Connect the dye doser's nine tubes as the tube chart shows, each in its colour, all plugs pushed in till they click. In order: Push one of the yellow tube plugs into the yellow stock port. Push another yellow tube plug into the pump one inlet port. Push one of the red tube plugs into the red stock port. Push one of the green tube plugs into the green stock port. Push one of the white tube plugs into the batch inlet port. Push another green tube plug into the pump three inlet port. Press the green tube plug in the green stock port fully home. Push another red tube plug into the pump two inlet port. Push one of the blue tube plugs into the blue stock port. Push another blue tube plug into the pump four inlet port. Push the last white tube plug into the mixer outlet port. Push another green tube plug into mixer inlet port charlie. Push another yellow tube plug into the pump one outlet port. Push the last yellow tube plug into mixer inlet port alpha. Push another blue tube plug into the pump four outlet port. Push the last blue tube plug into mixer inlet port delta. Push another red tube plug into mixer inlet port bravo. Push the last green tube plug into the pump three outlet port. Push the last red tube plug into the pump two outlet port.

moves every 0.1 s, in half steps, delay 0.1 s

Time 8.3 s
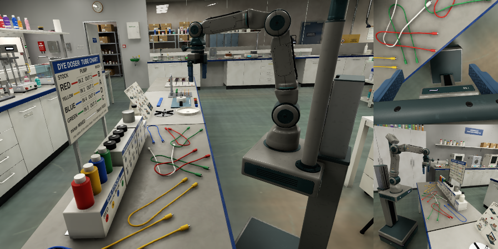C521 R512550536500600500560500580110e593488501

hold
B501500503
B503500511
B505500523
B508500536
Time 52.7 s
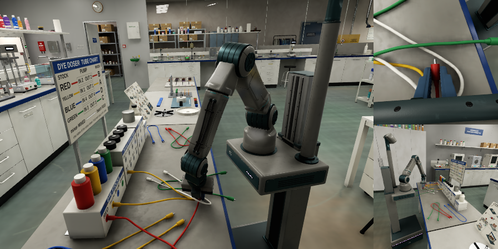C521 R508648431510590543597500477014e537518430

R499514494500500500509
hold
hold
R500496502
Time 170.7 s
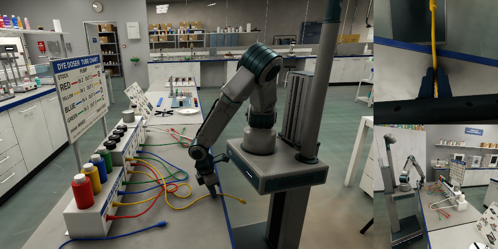C521 R523652439525597508527501404005e552520419

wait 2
R498484502498498500500
R496468502498492500500
R492456501500478500500
R486452500502462500500
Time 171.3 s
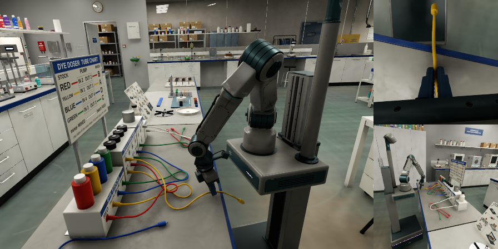C521 R522648439525597507531500405005e554518421

R480444502502448500500
R473440505500438500500
R473442507500434500500
R475448509500434500500
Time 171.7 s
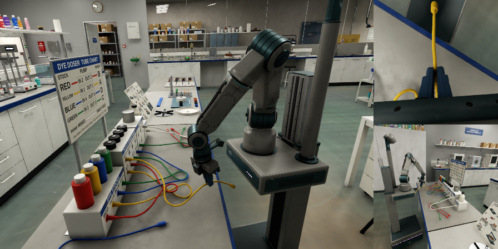C521 R518636440520597516564500423005e560511426

R477460509500434500500
R481470510500432500500
R485480510500432500500
R487482511500434502500
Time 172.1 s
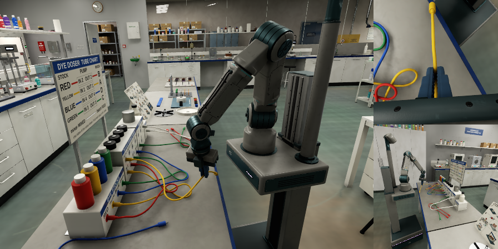C521 R513628441510597524592500461005e564505432

R484484514500434502500
R482490516500436500500
R483506522502448500500
R483528524502462500500
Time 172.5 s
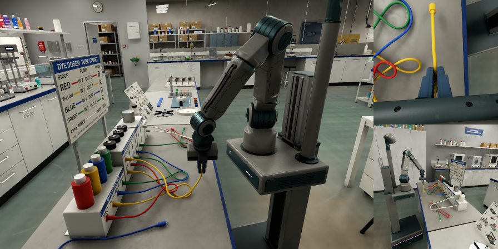C521 R510626444499597525600500506005e566501439

R489562527500474500500
R493590525500482500500
R496592520
R499578510
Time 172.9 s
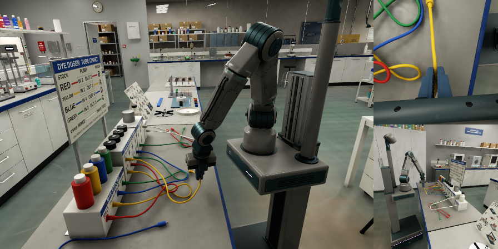C521 R508640450494596526597500523005e558505435

R500556504
R500540500498498500519
R500520500
hold
